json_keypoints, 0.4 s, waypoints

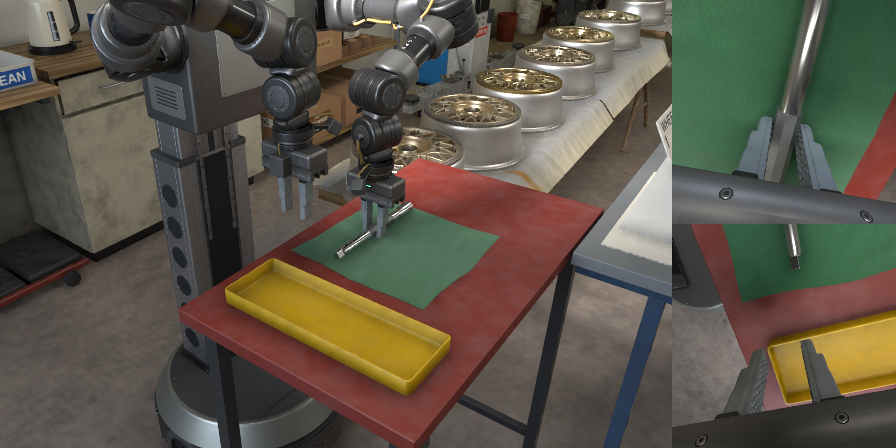R 412 -186 131, 0 0 -100, 100 4 0, 33. L 439 6 14, 0 0 -100, -100 -3 0, 24. Base. Camera 1096 -855 642, -58 65 -50, 75 66 -1
{"right": {"points": [412.6, -185.7, 251.1, 385.8, -187.2, 131.1, 439.0, -184.8, 131.1]}, "left": {"points": [439.7, 5.8, 134.5, 417.5, 5.5, 14.5, 461.4, 6.8, 14.4]}, "base": [0.0, 0.0, 0.000]}

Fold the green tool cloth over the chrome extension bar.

{"right": {"points": [398.2, -164.0, 234.5, 372.9, -165.7, 114.2, 426.1, -163.4, 114.8]}, "left": {"points": [431.8, 14.1, 165.5, 400.6, 13.5, 45.6, 462.6, 15.3, 45.5]}, "base": [-0.1, 0.0, 0.000]}
